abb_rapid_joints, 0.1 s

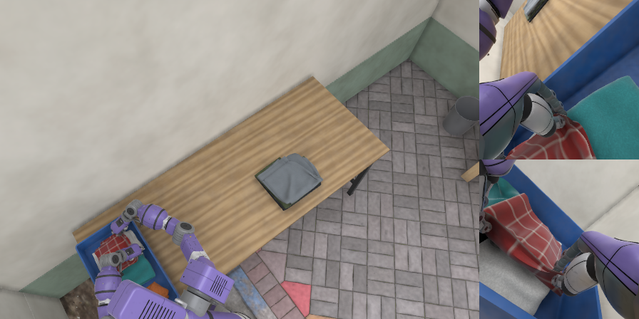R joints 76 30 -28 54 81 -69 -70, 650 -229 79, 19 11 -98, 44 88 18, 0, tips 16 45 122, 23 57 126, 3 54 125, -12 49 122. L joints 96 -2 -79 58 90 -67 -67, 509 -158 80, 19 3 -98, 44 89 11, 0, tips 13 -45 122, 21 -56 125, 4 -56 126, -12 -51 122. Torso joints 425. Base. Camera -213 -104 1983, 22 -37 -90, -90 -43 -5
T_ROB_R: MoveAbsJ [75.8,30.4,-27.6,54.4,80.6,-68.5,-69.8], vmax, fine, tool0;
T_ROB_R: g_MoveTo 0.0;
T_ROB_R: Set_thumb [16.0,45.1,122.2];
T_ROB_R: Set_index [22.6,57.4,126.4];
T_ROB_R: Set_middle [2.9,53.9,124.6];
T_ROB_R: Set_ring [-12.1,49.2,121.9];
T_ROB_L: MoveAbsJ [95.7,-2.1,-78.6,58.1,89.6,-67.2,-66.6], vmax, fine, tool0;
T_ROB_L: g_MoveTo 0.0;
T_ROB_L: Set_thumb [13.3,-45.2,121.8];
T_ROB_L: Set_index [21.2,-56.3,125.2];
T_ROB_L: Set_middle [4.4,-55.7,125.6];
T_ROB_L: Set_ring [-12.5,-50.9,122.1];
Set_torso [424.9];
Set_base [0.0,0.0,0.0];

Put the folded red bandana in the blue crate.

T_ROB_R: MoveAbsJ [75.7,30.5,-28.0,54.9,79.9,-68.3,-69.0], vmax, fine, tool0;
T_ROB_R: Set_thumb [20.6,76.6,103.0];
T_ROB_R: Set_index [18.8,30.5,113.4];
T_ROB_R: Set_middle [4.3,44.4,119.7];
T_ROB_R: Set_ring [-12.1,50.0,121.9];
T_ROB_L: MoveAbsJ [95.6,-2.3,-78.7,58.0,89.5,-67.0,-66.6], vmax, fine, tool0;
T_ROB_L: Set_thumb [20.1,-77.0,102.8];
T_ROB_L: Set_index [19.7,-33.7,114.5];
T_ROB_L: Set_middle [4.8,-44.4,119.4];
T_ROB_L: Set_ring [-12.6,-50.5,121.5];
Set_base [-0.1,-0.1,0.0];
